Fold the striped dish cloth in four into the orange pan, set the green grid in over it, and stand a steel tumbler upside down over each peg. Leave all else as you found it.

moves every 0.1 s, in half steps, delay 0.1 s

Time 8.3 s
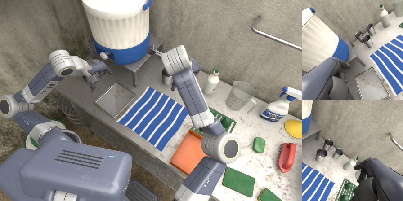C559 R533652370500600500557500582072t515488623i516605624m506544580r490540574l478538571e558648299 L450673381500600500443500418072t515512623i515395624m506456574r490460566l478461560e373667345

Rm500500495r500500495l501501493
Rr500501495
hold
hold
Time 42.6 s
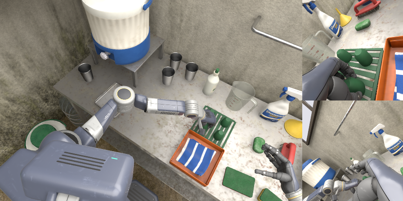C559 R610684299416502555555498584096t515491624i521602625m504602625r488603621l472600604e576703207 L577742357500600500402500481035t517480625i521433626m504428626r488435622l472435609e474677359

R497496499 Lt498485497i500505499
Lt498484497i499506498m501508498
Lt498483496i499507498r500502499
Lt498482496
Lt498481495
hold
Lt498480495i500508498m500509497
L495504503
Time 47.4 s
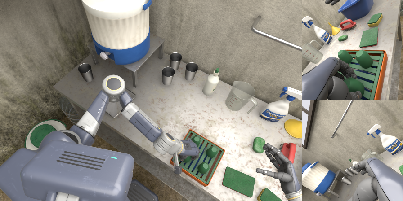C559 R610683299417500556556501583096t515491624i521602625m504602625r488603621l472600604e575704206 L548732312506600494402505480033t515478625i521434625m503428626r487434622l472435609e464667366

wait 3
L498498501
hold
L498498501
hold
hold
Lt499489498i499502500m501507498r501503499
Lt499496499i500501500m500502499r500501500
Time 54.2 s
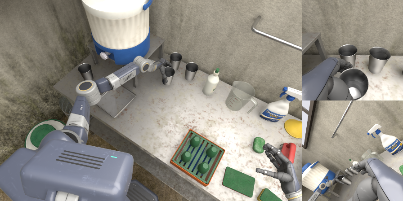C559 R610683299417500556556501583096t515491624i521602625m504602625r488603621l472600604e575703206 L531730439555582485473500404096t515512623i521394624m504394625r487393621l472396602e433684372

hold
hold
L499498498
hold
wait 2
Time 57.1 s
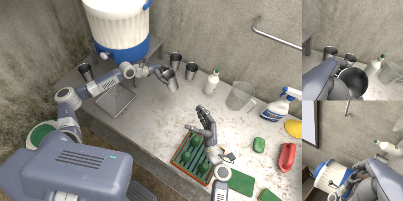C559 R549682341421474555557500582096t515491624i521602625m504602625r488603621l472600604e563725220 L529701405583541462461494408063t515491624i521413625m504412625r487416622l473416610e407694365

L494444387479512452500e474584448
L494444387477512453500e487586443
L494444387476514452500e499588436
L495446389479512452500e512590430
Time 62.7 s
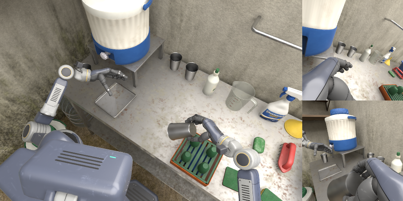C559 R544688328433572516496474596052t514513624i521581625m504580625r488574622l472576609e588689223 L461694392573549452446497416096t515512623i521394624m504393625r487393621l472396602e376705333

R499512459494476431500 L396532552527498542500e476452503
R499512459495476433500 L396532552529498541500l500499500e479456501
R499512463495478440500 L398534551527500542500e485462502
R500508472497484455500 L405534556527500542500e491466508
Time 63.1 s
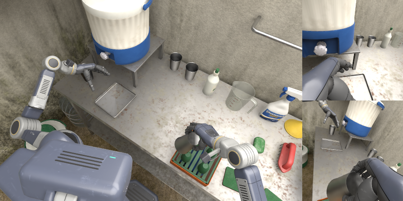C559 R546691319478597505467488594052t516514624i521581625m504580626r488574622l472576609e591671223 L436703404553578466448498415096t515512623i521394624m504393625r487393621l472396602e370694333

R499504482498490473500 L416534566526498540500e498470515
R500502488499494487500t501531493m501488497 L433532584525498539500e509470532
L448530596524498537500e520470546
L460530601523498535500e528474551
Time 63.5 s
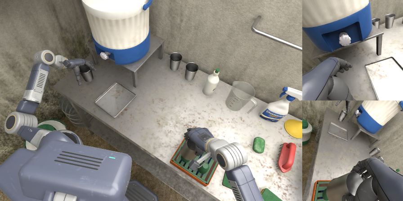C559 R547693314502600502457499590052t516514624i521581625m504581626r488574622l472576609e591663224 L416712421526595483449499414096t515512623i521394624m504393625r487393621l472397603e370687337

R499500498 L467528594521500532500e533482548
L479520571516500523500e529488537
L489512544511498514500e519490524
L495504519507498508500
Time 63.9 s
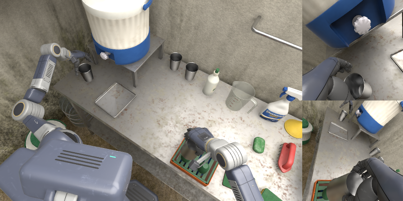C559 R547693315502600502457499590052t516514624i521581625m504581626r488574622l472576609e591663224 L407719442502600498450499414096t515512623i521394624m504393625r487393621l472397603e377682348

L499498503504500502500
hold
hold
hold
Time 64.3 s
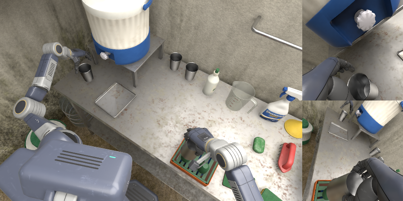C559 R546693314502600502457499590052t516514624i521581625m504581626r488574622l472576609e591663223 L406719444500600500450500414096t515512623i521394624m504393625r487393621l472397603e377682348

hold
R501500497 L502498496
R502500496t500532493 L503498498
hold
L501498497
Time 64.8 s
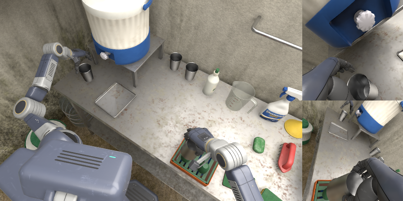C559 R547693315502600502457499590052t515514624i521581625m504581626r488574622l472576609e591663223 L406719444500600500450500413096t515512623i521394624m504393625r487393621l472397603e377682348

hold
hold
R499510498 L499510498
R499526498 L497524499
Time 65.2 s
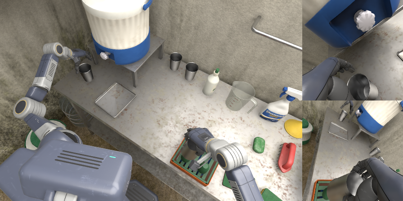C559 R547693315502600502457499590052t514514624i521581625m504581626r488574622l472576609e591664223 L406719444500600500450500413096t515512623i521394624m504393625r487393621l472397603e377683348

R500550496 L496540500
R501568497 L497548499
R501572497e497536490 L499540498
R501568497e497532490 L499526498
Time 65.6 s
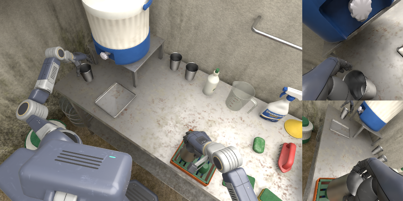C559 R547704315501600502457499590052t514514624i521581625m504581626r488574622l472576609e591670222 L406727444500600500450500413096t515512623i521394624m504393625r487393621l472397603e378687348

R500556496e497532490
R498542497e498526492 L500502496
R501528497t503532493e498514497
R501516497e500506500
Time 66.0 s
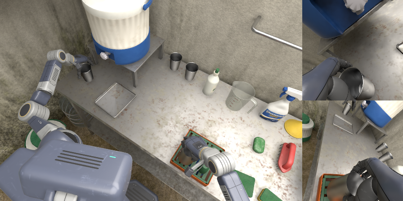C559 R547717315501600502457499590052t514514624i521581625m504581626r488574622l472576609e590676220 L406731444500600500450500413096t515512623i521394624m504393625r487393621l472397603e378688347

R501506497
hold
hold
hold
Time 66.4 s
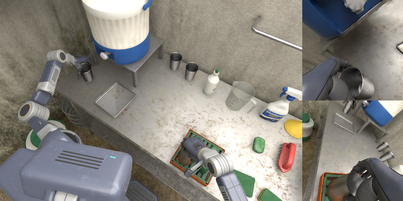C559 R547719314502600502457499590052t514514624i521581625m504581626r488574622l472576609e590677220 L405731444500600500450500413096t515512623i521394624m504393625r487393621l472397603e378689347

Rt501516498i499491499m501493499 Lt500492501i500513501m500509500r500509500l500507504
Rt499500500i500499500m500499500 Lt500488501i500516501m500512500r500513500l500510505
R499496498t500499500i500502500m500502500r500502500l500502500 Lt500485501i500514500m500512500r500513500l500510505
Rt500498500i500503500m500503500r500503500l500503500 Lt500487500i500512500m500512500r500513500l500511503
R501486497t500498500i500504500m500504500r500505500l500505500 Lt500487500i500513500m500512500r500513500l500511501
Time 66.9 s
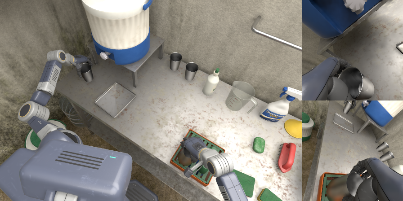C559 R547719315502600502457499590057t514511624i521583625m504582626r488575622l472577609e590677220 L405731444500600500450500413075t515498624i521411625m504406625r487407621l472408608e378689347

R501474497501502502500t500491500i500507500m500507500r500512500l500510500 Lt500487500i500513500m500512500r500512500l500513500
R503456501502504508500t501485500i500515500m500514500r500516501l500515498 Lt500500501i500499500m500512500r500512500l500504500
R504442507501508518500t501484500i500518499m500518500r500518500l500517495 Lt501487500i500505500m500501500r500502500l500498500
R507446517502516534500t501488499i500511499m500512499r500514499e500508496 L501496497t501473498i499511499m500502499
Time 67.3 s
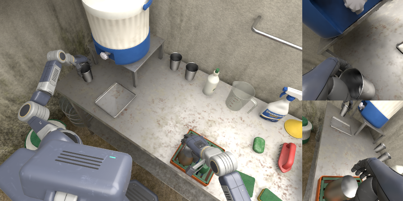C559 R547711315497600503459496591080t515499625i521595626m504594626r488590622l472592608e590676220 L405731444500600500450500413067t515497624i521415625m504416626r487422621l472420609e378689347

R512456523504524549500i500503500r500510499l500508496 L501494497t502462494i499517498m500505498
R515466529505528560500r500506500l500503499 L502482499t502467494i499519498m500509498
R513474530505532564500 L501464495i500522498m500512499r500501500l500501500
R513478530505534567500l500501500e481566491 L508448482500500496500t502469495
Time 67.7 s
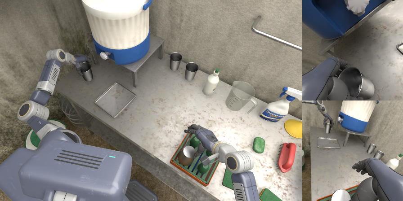C559 R548702322460591509481482597096t515491624i521602625m504602625r487603622l472602604e589682219 L406729445500600500450500413063t515491624i521413625m504412625r487419621l472417609e378688348

R511478531506532569500t500501500e477564493 L514442461495500491500e480480486
R511478531506532569500e473564493 L524450435491502485500e471492471
R508480530505534567500 L536464411487502478500e468510454
R507480528505534567500 L544472397483500475500e470520450
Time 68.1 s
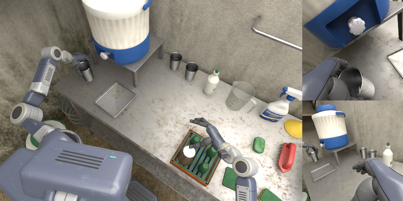C559 R549696330424559527518478596095t515492624i521602625m504602625r487603622l472602603e584697217 L410718434509599495449500414063t515491624i522413625m504413626r487420621l472418609e374685343

R506480529506532566500 L551476393482502473500e476524452
R505482527506530561500 L564476404481502472500e486528462
R504484526504528558500 L577476417480502470500e497528476
R502488520503522545500 L591476430479502468500e506528490
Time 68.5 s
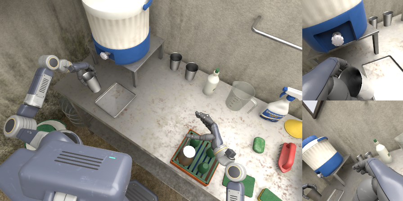C559 R550690338414516549548492587095t515492624i521602625m504602625r487603622l472602603e576709216 L424712412529594482449499414063t515491624i522413625m504413626r487420621l472418609e368690333

R499492510502514527500 L599476439479502468500e512528500
R499496503 L604476443479502468500e516530507
R500498500501502502500 L604476443479500468500e518532508
R501498497 L605476442480502470500e521534508
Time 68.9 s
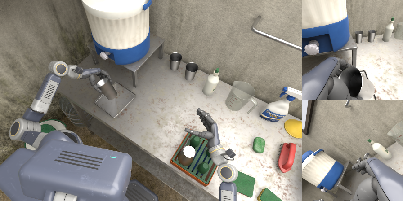C559 R550688341418500557557500582095t515492624i521602625m504602625r487603622l472602603e573713215 L447707398550581468447498415063t515491624i522413625m504413626r487420621l472418609e370696332

L605476442482502469500e526536508
L604476443481500467500e527538507
L604478443479502468500e530538508
L604478443480502470500e537540511
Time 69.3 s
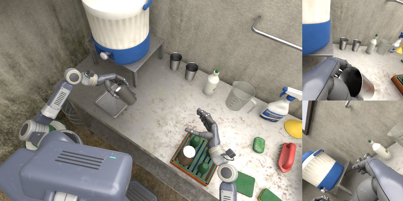C559 R550688340418500557557500582095t515492624i521602625m504602625r487603622l472602603e573713215 L471701385566561456446498416063t515491624i522413625m504413626r487420621l472418609e375704333

L604478443482500469500e540542509
L605478442481500467500e543542509
L605478442481502467500e548540511
L604478441482502469500e554540512
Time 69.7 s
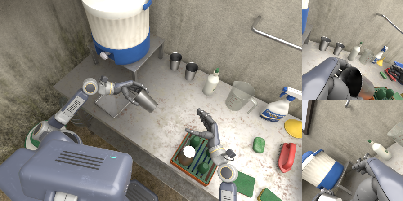C559 R550688340418500557557500582095t515492624i521602625m504602625r487603622l472602603e573713215 L496695373578536448445499417063t515491624i522414625m504413626r487420621l472418609e384713336

L604478443480500470500e558540512
L598480446481500472500e561536513
L589482450484500472500e560530511
L568486462488500479500
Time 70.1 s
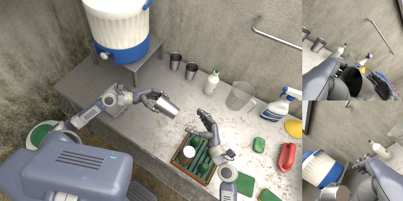C559 R550688340418500557557500582095t515492624i521602625m504602625r487603622l472602603e573713215 L519690360582510444443499418063t515491624i522414625m504413626r487420621l472418609e397721339

L542492477493500488500
L517496490
L501498497499498498500
hold
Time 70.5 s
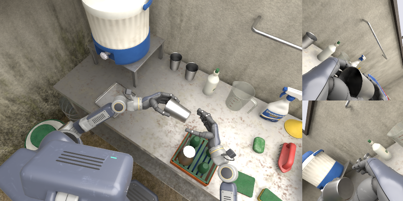C559 R550688340418500557557500582095t515492624i521602625m504602625r487603622l472602603e573713215 L527688356582500443443500418063t515491624i522414625m504413626r487420621l472418609e404725340

hold
hold
L500500500
R497498499
hold
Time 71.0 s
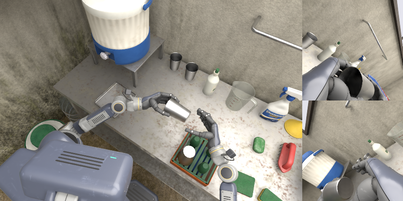C559 R550688340418500557557500582095t515492624i521602625m504602625r487603622l472602603e573713215 L527688356583500444444499417063t515491624i522414625m504413626r487420621l472418609e404725340

hold
R497500499
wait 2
B500501496
B502503484
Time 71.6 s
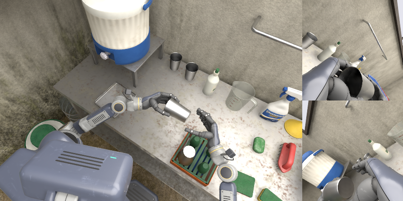C559 R550688341418500557557500582095t515492624i521602625m504602625r487603622l472602603e573713215 L527688356583500444444500417063t515491624i522414625m504413626r487420621l472418609e405725340

B504507468
B506510453
B507512442
R497498499 B508513436
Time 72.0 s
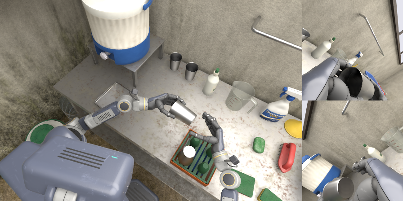C559 R556688335423500564564500577095t515492624i521602625m504602625r487603622l472602603e568713208 L535688353577500436436500423063t515491624i522414625m504413626r487420621l472418609e411725348

B508513434
B508512437
B507511446
B505508458
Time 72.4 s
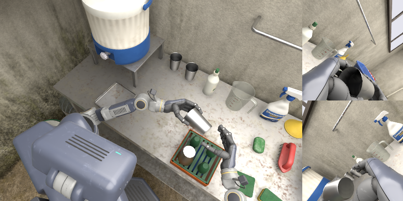C559 R569688321438500578578500562095t515492624i521602625m504602625r487603622l472602603e555713194 L551688343563500422422500437063t515491624i522414625m504413626r487420621l472418609e429725362

B503505473
B502502489
hold
hold
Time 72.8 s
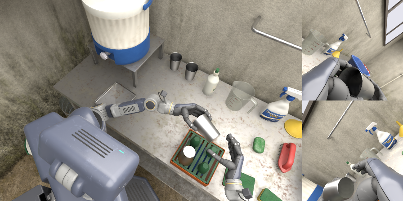C559 R573688314445500583583500555095t515492624i521602625m504602625r487603622l472602603e548713189 L558688337556500417417500444063t515491624i522414625m504413626r487420621l472418609e438725368

hold
hold
R492500507t500511501i500493500m500491501r500492500l500496502
R486500515501500502500t500514501i500489500m500487501r500489500l501493503
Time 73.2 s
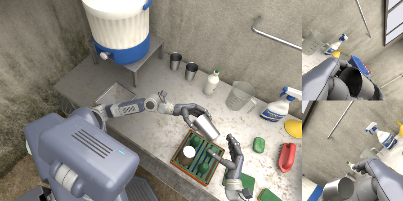C559 R573688314445500583583500555095t515492624i521602625m504602625r487603622l472602603e549713189 L558688337556500417417500444063t515491624i522414625m504413626r487420621l472418609e438725368

R478500525503502501500t499513500i500490499m500488500r500489500
R474502534t499510500i500491500m500489500r500489500l500495502
R474500534t500511500i500489500m500488500r500489500l500490503
R478498529t500513500i500488500m500488500r500489500l500482503
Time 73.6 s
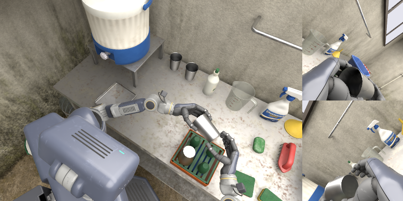C559 R569688321445499584584500555063t515509625i521587626m504586626r488588622l472594607e553710192 L558688337556500417417500444063t515491624i522414625m504413626r487420621l472418609e438725368

R485498518t500510500i500489500m500488500r500488500l500483502
R491500508t500503499i500499499m501498499r500494500l500493500
R491500505t501516497i500494499m501497498
Rt502529494i499488498m501494497
